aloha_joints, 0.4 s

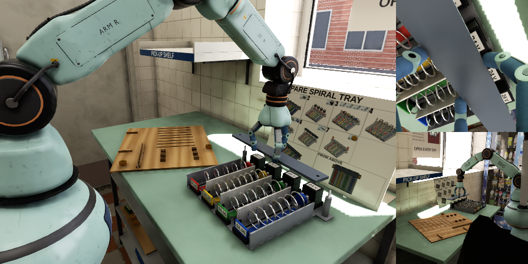R joints 6 47 78 1 51 58, 595 -64 122, 0 0 -100, 44 -90 0, 79, tips 0 -53 146, 31 19 148, -47 25 146. Torso joints 313. Base. Camera 15 -530 451, 51 78 -35, 83 -55 0
[0.107, 0.819, 1.356, 0.013, 0.882, 1.005, 0.56, 0.000, -0.053, 0.146, 0.031, 0.019, 0.148, -0.047, 0.025, 0.146, 0.313, 0.000, 0.000, 0.000]

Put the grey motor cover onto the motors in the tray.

[0.149, 0.876, 1.295, 0.020, 0.884, 0.937, 0.45, 0.000, -0.051, 0.146, 0.024, 0.013, 0.146, -0.044, 0.027, 0.146, 0.313, 0.000, 0.000, 0.000]
